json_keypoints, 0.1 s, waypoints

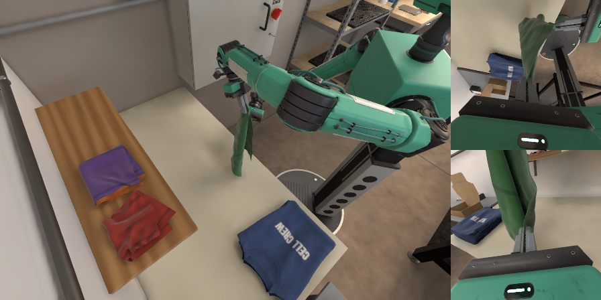R 555 32 988, 21 95 -24, 98 -22 0, 2. L 569 130 1203, -39 27 -88, -58 -82 1, 2. Base. Camera 553 746 1776, 7 -58 -81, -98 -20 5
{"right": {"points": [530.5, -82.2, 1016.4, 544.7, 33.9, 987.6, 566.2, 29.2, 987.6]}, "left": {"points": [615.3, 98.0, 1309.3, 562.2, 121.1, 1203.6, 574.9, 139.0, 1203.4]}, "base": [0.0, 0.0, 0.000]}

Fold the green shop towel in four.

{"right": {"points": [516.5, -84.3, 1034.9, 536.1, 28.9, 998.7, 555.7, 23.7, 998.8]}, "left": {"points": [604.5, 108.6, 1311.5, 562.8, 134.2, 1201.4, 577.1, 148.3, 1201.1]}}
